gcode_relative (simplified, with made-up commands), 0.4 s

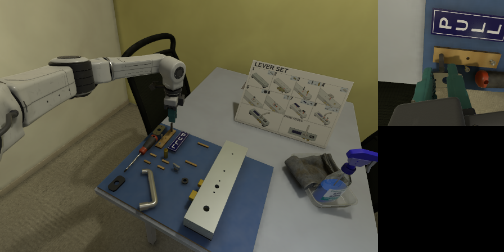R 877 -267 852, 0 -1 -100, -97 23 -1, 19. Base. Camera 165 -265 1415, 76 -8 -65, -5 -100 6

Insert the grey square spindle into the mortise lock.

G91 G1 X0.9 Y4.3 Z-24.6 A0.3 B0.1 C-8.9 S19.3
